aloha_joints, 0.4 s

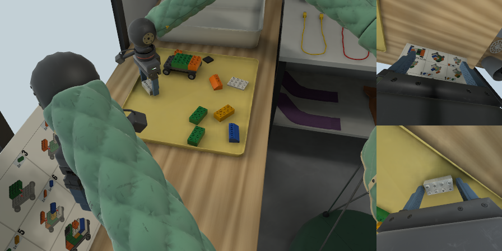R joints 111 39 -119 89 -74 75 1, 872 -240 23, 0 0 -100, 69 -73 0, 79. L joints 119 51 -99 96 109 -101 45, 774 322 288, 0 0 -100, 0 100 0, 110. Torso joints 452. Camera 539 631 780, 15 -67 -73, -98 -20 -3
[2.071, 0.897, -1.728, 1.677, 1.899, -1.768, 0.789, 1.00, 1.929, 0.673, -2.079, 1.559, -1.287, 1.302, 0.021, 0.72, 0.452]

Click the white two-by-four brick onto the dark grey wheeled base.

[2.071, 0.897, -1.728, 1.677, 1.899, -1.768, 0.789, 1.00, 1.928, 0.672, -2.079, 1.557, -1.287, 1.302, 0.020, 0.46, 0.452]
